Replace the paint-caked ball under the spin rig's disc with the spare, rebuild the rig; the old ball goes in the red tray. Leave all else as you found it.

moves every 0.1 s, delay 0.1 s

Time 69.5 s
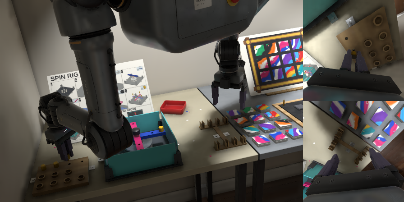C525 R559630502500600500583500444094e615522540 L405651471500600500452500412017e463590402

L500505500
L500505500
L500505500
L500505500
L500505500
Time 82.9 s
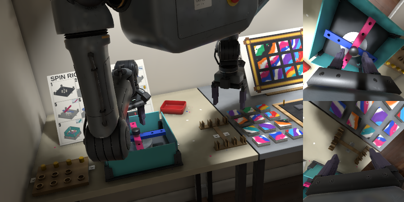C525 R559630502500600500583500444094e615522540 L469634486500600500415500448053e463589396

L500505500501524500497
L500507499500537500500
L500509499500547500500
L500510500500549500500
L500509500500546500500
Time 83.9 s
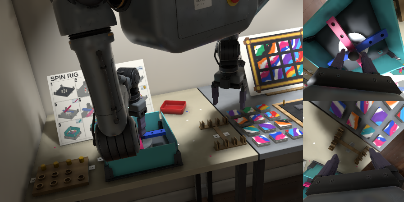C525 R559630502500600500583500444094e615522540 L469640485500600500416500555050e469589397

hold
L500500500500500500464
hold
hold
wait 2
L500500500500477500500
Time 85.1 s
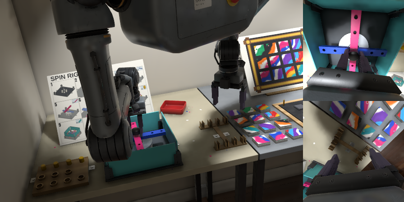C525 R559630502500600500583500444094e615522540 L469640485500600500402500482031e465589395

L500500500500446500500
L500500500499447500500
L500500500500447500500
L500500500500446500500
L501500500499446500500e493500505
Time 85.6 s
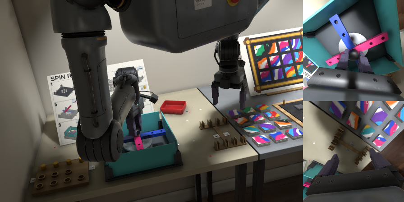C525 R559630502500600500583500444094e615522540 L469640485500600500464500407031e458589396

L501500500500447500500
L501500500500447500500
L501500500499447500500
L500500500500446500500
L500500500500446500500
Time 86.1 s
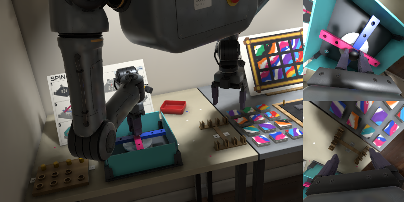C525 R559630502500600500583500444094e615522540 L469640485500600500562500421031e453589399

L500500501500447500500
L500500501500450500515
L500500501500469500500
hold
L500500501500499500500
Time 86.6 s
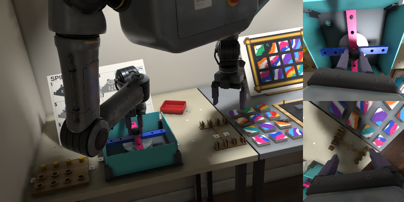C525 R559630502500600500583500444094e615522540 L469640485500600500600500498031e448588404

hold
hold
L500500499500504500500
L500500499500523500500
L500500500500543500500
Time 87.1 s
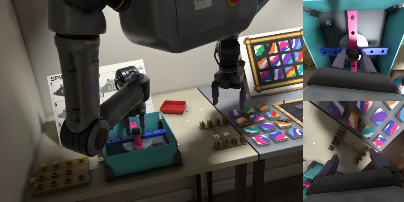C525 R559630502500600500583500444094e615522540 L469640485500600500600500497046e448588404

L500500500500552500500
L500500500500553500500
L500500500500553500500
L500500500500553500500
L500500500500554500500
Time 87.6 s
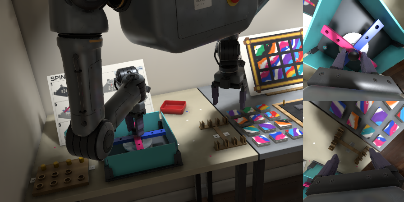C525 R559630502500600500583500444094e615522540 L469640485500600500557500418046e453589399

L500500500500554500500
L500500500500553500500
L500500500500552500500
L500500500499553500500
L500500500500553500500
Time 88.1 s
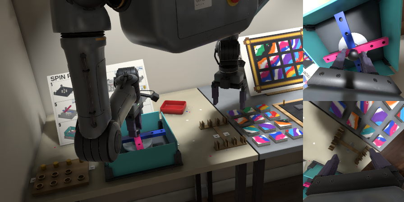C525 R559630502500600500583500444094e615522540 L469640485500600500459500409046e458589396

L500500500500553500500
L500500500500553500500
L500500501500553500500
L500500500500553500500
L501500500499553500500
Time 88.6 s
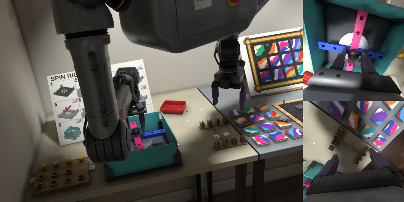C525 R559630502500600500583500444094e615522540 L469640485500600500401500488046e464589395

L500500500499553500500
L500500500500553500500
L500501499500553500500
L500500500500553500500
L500500501500553500500e515499510
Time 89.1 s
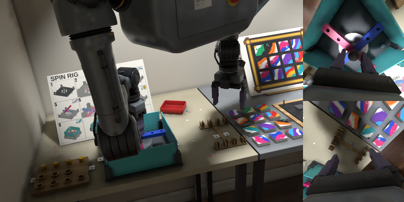C525 R559630502500600500583500444094e615522540 L469640485500600500438500579046e470589397

L500500500500553500500
L500500500500553500500
L500500500500553500500
L500499500500553500500
L500499500500553500500e508498508
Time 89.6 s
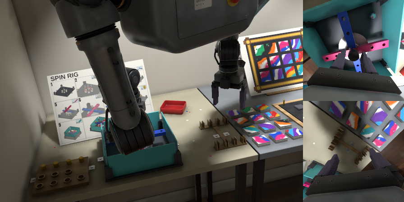C525 R559630502500600500583500444094e615522540 L469640485500600500535500594046e478588403

L500500500500550500460e501499502
L499500500500532500460
L500500500500512500460
hold
hold
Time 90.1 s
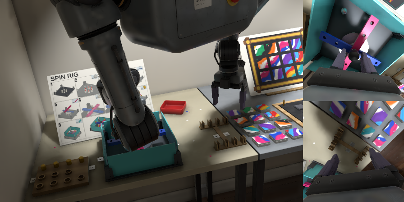C525 R559630502500600500583500444094e615522540 L469640485500600500587500549046e480588405

L500500500500500500464
hold
hold
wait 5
L501500500500477500500
L501500500500454500500
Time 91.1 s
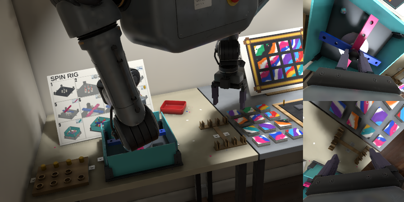C525 R559630502500600500583500444094e615522540 L469640485500600500585500553031e480588405

L501500500500447500500
L501500500500446500500
L501500500500446500500
L501500500500446500500
L501500500500447500500
